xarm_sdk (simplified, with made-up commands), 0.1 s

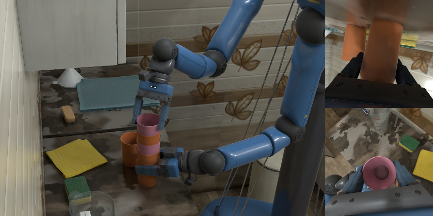R 576 234 234, 31 47 -83, 83 -56 -1, 72. L 584 224 79, 84 -48 -24, 49 87 0, 75. Camera 840 1440 1073, -21 -82 -54, -97 22 4
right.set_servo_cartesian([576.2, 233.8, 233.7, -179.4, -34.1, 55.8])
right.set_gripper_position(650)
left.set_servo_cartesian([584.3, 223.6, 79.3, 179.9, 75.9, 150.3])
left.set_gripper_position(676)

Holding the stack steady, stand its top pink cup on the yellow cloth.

right.set_servo_cartesian([575.5, 233.7, 238.4, -179.6, -34.0, 56.0])
right.set_gripper_position(561)
left.set_servo_cartesian([583.6, 223.5, 79.9, 179.8, 76.0, 150.1])
left.set_gripper_position(587)
